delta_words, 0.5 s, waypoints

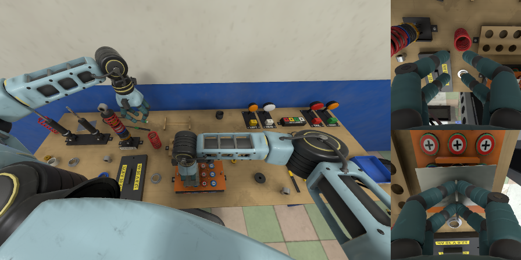R -27 539 173, 0 100 0, 4 0 -100, 0, tips 18 -6 130, 19 7 130, -19 5 130, -19 -5 130. L -230 406 357, 0 100 0, 100 0 4, 16, tips 18 16 131, 19 -16 131, -19 -16 131, -19 16 131. Base. Camera 1445, 0 81 58, 100 0 0

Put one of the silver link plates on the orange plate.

R left 1 down 7 near 1 tipaway 0t500516491i500476486m500479486r500521486 L up 1 close 1t500499499i500500499m500499500r500500500 B500501500
